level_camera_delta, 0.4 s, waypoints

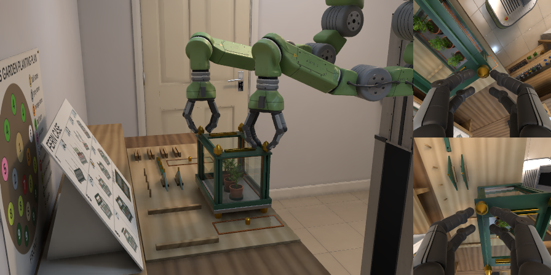R -18 324 1258, 1 100 -8, 99 0 17, 27, tips 18 -21 147, 18 22 147, -18 21 147, -18 -21 147. L 157 323 1081, -4 100 -7, 90 1 -43, 27, tips 19 21 147, 18 -21 147, -18 -21 146, -18 22 146. Base. Camera 550, 0 27 96, 100 1 0

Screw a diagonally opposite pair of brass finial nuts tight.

R512500510500398500500t500500500i500501500m500500500r500500499 L516501500500398499499t500500500i500500500m500500500r500499500 B500500500
